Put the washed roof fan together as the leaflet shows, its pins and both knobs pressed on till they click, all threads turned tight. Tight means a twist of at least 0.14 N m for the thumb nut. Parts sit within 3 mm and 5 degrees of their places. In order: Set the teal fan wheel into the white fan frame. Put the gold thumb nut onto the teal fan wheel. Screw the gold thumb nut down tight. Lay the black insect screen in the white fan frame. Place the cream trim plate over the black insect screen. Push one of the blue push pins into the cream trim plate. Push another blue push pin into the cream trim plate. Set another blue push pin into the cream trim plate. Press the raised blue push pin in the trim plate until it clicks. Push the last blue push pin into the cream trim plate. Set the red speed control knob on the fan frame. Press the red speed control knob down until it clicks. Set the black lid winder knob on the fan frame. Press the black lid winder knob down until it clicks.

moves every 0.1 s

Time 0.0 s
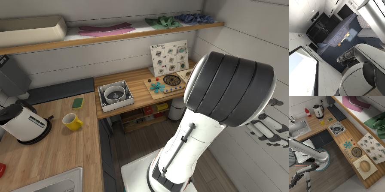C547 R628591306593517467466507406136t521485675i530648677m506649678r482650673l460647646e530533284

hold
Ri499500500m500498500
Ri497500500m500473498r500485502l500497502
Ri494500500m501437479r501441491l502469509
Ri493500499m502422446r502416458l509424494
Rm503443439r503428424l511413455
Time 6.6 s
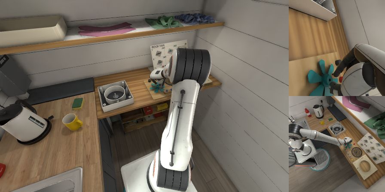C547 R527664443523590536419498559001t522550674i523583675m509562603r486557592l470556583e529546320

R500516498t499491502r500500502
R500508499
Ri500505500
R500499499i500502500
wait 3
R500498498
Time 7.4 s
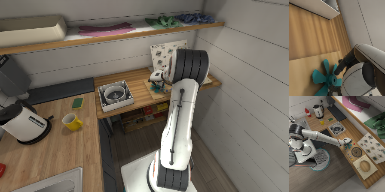C547 R527668443523590536419497559018t521539676i522594678m509562606r486557594l470556585e530547322

hold
R500498498
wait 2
Ri499499500
Rt500505500i500494500
hold
Ri500494499
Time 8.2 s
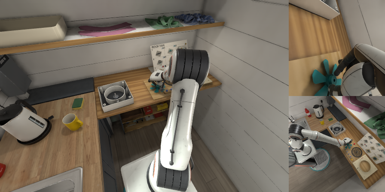C547 R527668442523590536419497559013t521542676i522590679m509562605r486557594l470556585e530547322

Rt500503500i500493499
Rt500503500i500499499
Rt500502499i500496499
Rt501505498i501494498m500500497r500500497l500500498
Ri501493499m500500496r500500496l500500497
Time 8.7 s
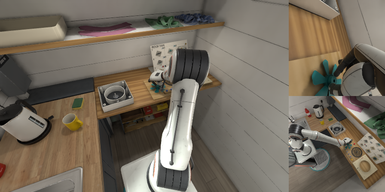C547 R527668442523590536419497559010t521544676i522588678m509562605r486557593l470556584e530547322

R500492499m500499495r500500496l501500496
R500482498m500500496r500501497l501501497
R493472496500499500500t500503500
R481469492500497500500t500503500i500497499m500501498r500501498l500501498
R469472489500495500500t499496502i499501501m499500506r500499505l500499504
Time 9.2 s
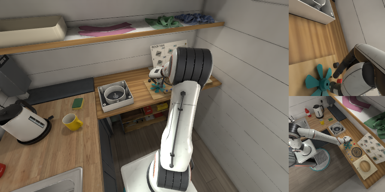C547 R523658441522590537418497557002t522549675i523581677m509562599r486558588l470557580e528543316

R476483491500496500500t500500501i500500501l500499505
R491494496t500501501i500500501
Rt500504500i500497500
R501499499500500500500t499504500i500496500
Rt499504500
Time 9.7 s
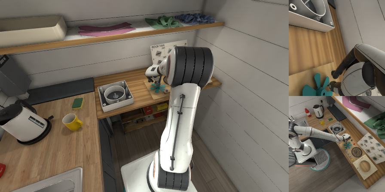C547 R517654439522590537416498554000t522550676i523580678m508562605r486557594l470556585e526541313

Ri501496500
Rt500503500i500496500
Rt500504500i500496500
R501500500t500497500i499506500
R507502502500501500500t500491500i498513500
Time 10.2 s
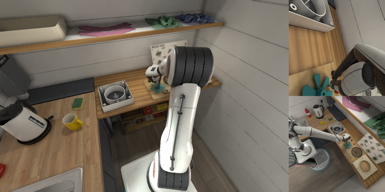C547 R517654439522590538416498554000t521555676i523576678m508562605r486557594l470556585e526541313

R515505504500502500500t500485500i498518500
R519508505500503500500t500486500i498515500
R519511505500504501500i499509500
R516515504500504501500
R513516504500503500500
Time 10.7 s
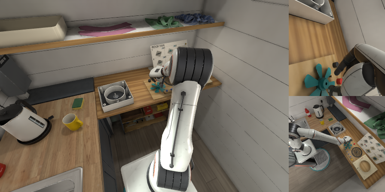C547 R526659442523591536419497559019t521538676i521594678m508562606r486557594l470556585e529544317

R507516502
R503515500i500501500
R500514498
R500512498i500501500
R500507498i500501500
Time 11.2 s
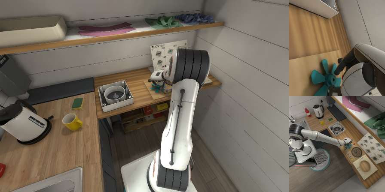C547 R528668443523591535420497560020t521537676i522594678m508562606r486557594l470556585e530547322

Rm499500500
Ri500501500
hold
Rt500502500i500498500
Rt501504500i501496500
Rt500504500m499499500
Rt500504500i501501500
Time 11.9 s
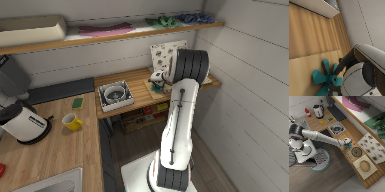C547 R528669442524591535420497560015t521541676i523593678m507562606r486557594l470556585e530547322

Rm499500500
Rt500503501
Rt500503500
Rt500504500i500502500
Rt500505500m499500500
hold
